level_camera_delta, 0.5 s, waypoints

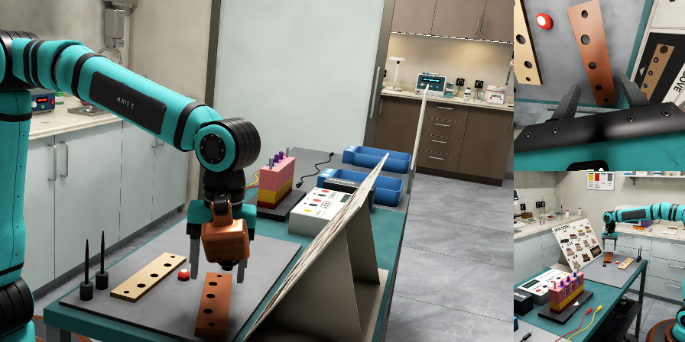R -29 400 827, 0 100 0, 100 0 0, 68. Camera 480, 2 25 97, 100 -10 0

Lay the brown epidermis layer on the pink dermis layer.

R500558500
